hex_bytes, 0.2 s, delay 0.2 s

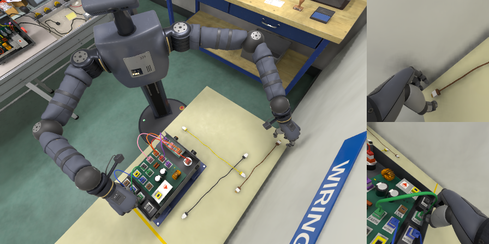R -247 720 17, 3 100 0, 78 -2 -62, 0, tips 16 37 125, 17 51 126, 7 45 63, -10 43 56, -22 42 51. L 422 829 280, 4 100 -4, -69 5 72, 32, tips 15 -14 125, 15 -79 125, 6 -43 74, -10 -40 66, -21 -39 59. Base. Camera 862, -7 90 43, 100 8 0

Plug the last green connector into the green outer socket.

800800800800800800FF67F47308357E58E38438007E58598007E98338087E683F7FD80985E800800800DB580079A800800866800800800800800800800800800800800800800
